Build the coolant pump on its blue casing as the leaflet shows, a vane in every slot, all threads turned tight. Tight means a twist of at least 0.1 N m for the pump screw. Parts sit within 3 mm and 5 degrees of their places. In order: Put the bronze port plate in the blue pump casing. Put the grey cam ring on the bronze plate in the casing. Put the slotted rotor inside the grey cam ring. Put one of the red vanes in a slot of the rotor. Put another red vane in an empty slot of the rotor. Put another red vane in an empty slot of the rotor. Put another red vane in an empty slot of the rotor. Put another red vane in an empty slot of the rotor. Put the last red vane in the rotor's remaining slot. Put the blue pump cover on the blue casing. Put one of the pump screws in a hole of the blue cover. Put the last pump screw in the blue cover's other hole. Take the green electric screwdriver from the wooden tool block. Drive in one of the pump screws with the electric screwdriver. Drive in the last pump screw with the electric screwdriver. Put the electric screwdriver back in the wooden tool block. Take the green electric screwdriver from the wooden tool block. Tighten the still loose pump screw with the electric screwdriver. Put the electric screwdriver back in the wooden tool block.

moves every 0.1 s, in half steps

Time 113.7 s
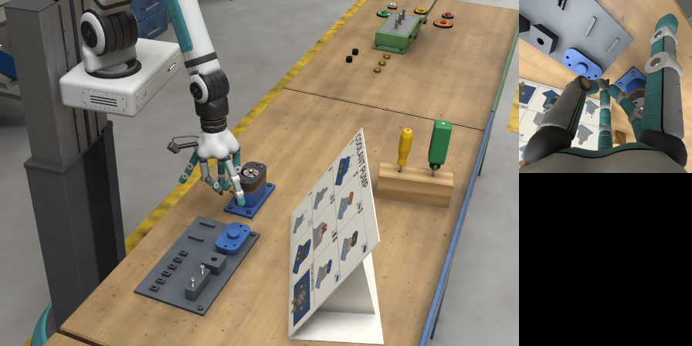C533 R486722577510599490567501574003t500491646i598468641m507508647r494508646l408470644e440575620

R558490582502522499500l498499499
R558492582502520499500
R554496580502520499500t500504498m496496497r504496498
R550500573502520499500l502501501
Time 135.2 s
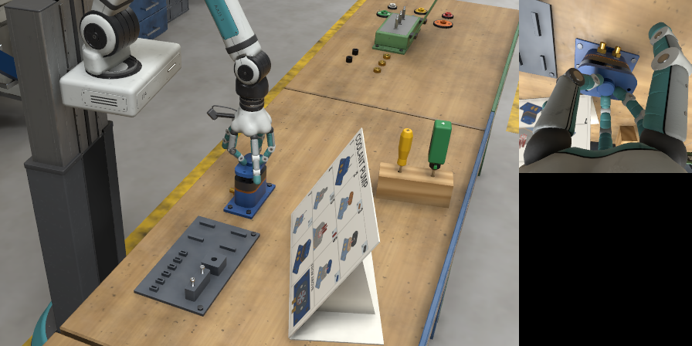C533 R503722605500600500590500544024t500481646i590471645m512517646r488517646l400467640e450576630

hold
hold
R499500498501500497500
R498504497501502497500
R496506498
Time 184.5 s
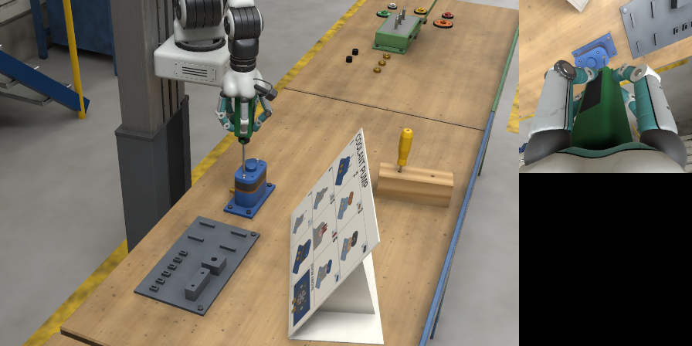C533 R497693596500600501402500522037t500468645i527491646m514520645r486520645l476492646e473569673

R501500502
R498502501t500527485m488473483r510474484l538509472
R498504501
hold
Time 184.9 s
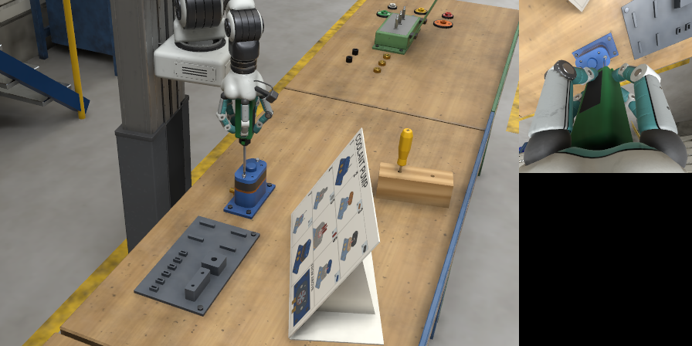C533 R497694596500600501402500522037t500468645i527491646m514520645r486520645l476492646e473569672

hold
R498498501
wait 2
R501502502
R501504502
R499506503
R498508501t500526485m489473483
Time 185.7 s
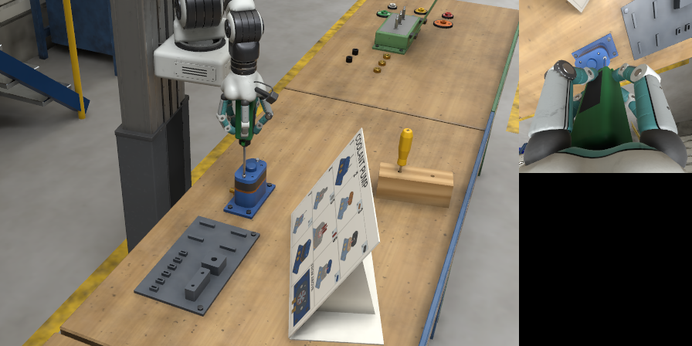C533 R497694596500600500402500522037t500468645i527491646m514520645r486520645l476492645e473569672

hold
hold
Rm489473484r509474485l537509473
hold
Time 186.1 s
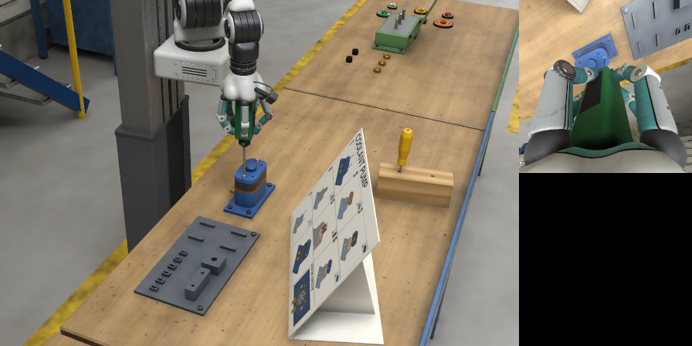C533 R497695596500600500402500521037t500468645i527491646m515520645r486520645l476492645e473569671

R499508503
R499508503500502500500
hold
hold
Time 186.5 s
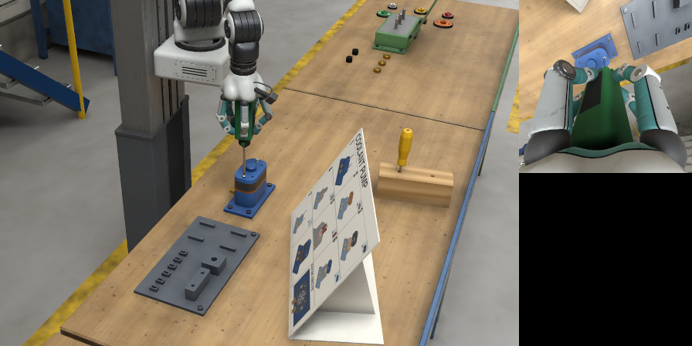C533 R497695596500600500403500522037t500468645i527491646m515520645r486520645l476492645e473569672

hold
R501508502
hold
Ri463509475m490474484r508474485
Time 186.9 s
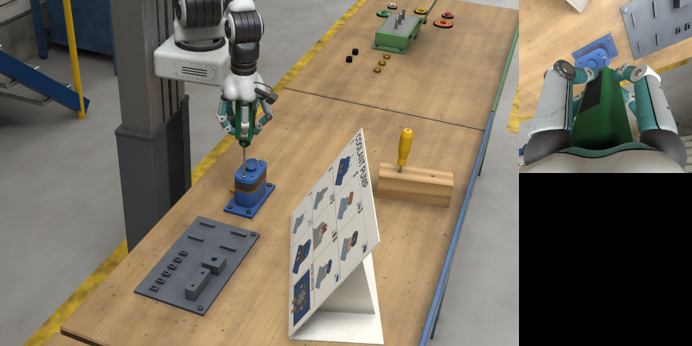C533 R497695596500600500403500522037t500468645i527491646m515520645r486520645l476492645e473569671

hold
hold
R499508503
hold
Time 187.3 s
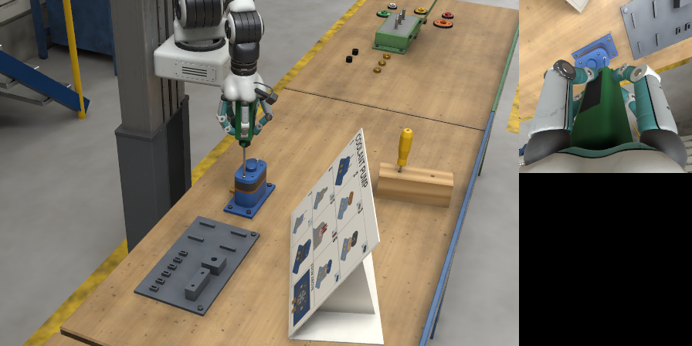C533 R497695596500600500403500522037t500468645i527491646m515520645r486520645l476492645e473569671

R498508501
hold
Rm490474485r507474486l538508472
R501508502
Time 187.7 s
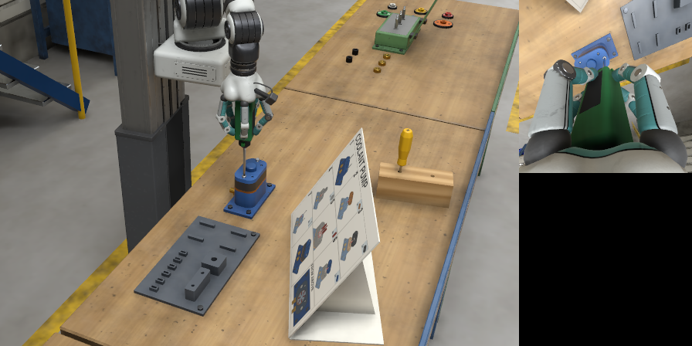C533 R497695596500600500403500522037t500468645i527491646m515520645r486520645l476492645e473569671

R500498500
hold
hold
hold
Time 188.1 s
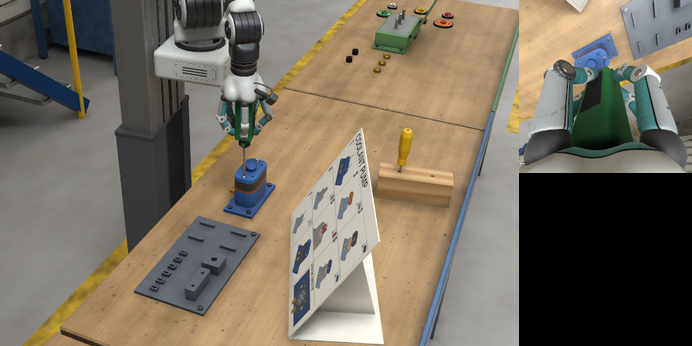C533 R497695596500600501403500522037t500468645i527491646m515520645r486520645l476492645e473569671

hold
R500498500499498498500
R500498500499490498500
R500496500500482500500
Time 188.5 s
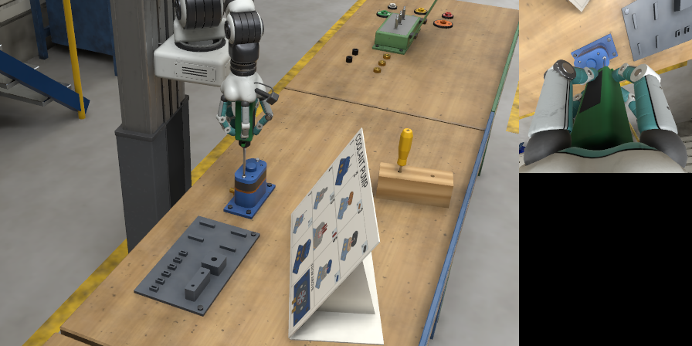C533 R497695596500600500402500517037t500468645i527491646m515520645r486520645l476492645e473569671

R500496500500478500500
R500496500499478498500m491474485r507475486
R497494499499480498500
R497490499500482500500
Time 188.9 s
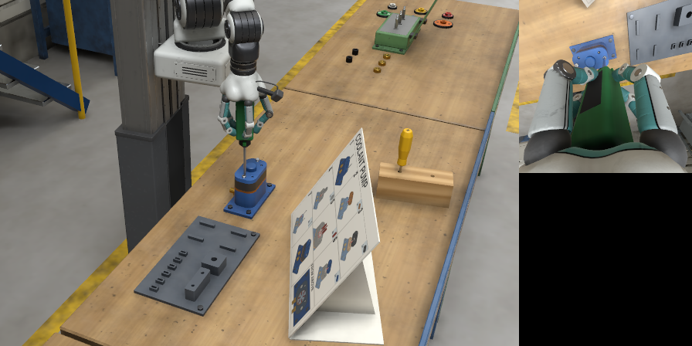C533 R497694595500600500400500501038t500468645i527491646m515520645r486520645l476492645e473569672

R500484500500488500500
R500480500499492498500
R498476501
R500474507500502500500
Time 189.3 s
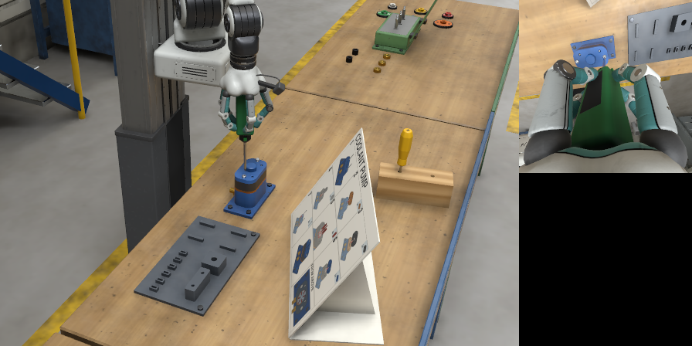C533 R497690595500600500400500496038t500468645i527491646m515520645r486520645l476492645e472568674

R510474527500510500500
R521476548500518500500
R529486574500526500500
R533498583500530500500i462508474m492474485r506475487
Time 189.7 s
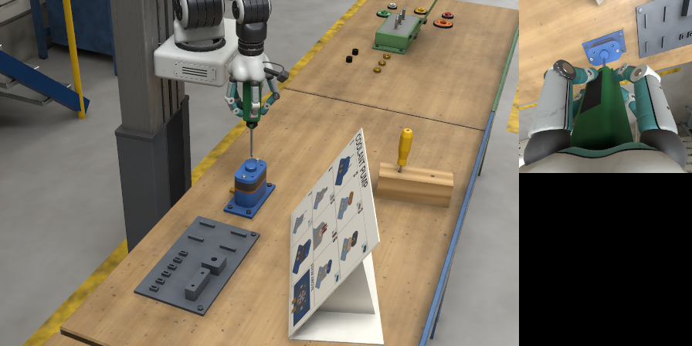C533 R502687607500600500401500512038t500468645i527491646m515520645r486520645l476492645e470567683

R524512565500524500500
R514520538502516499500
R508520516t500527485i463508475m492474486l538508471
R502516503
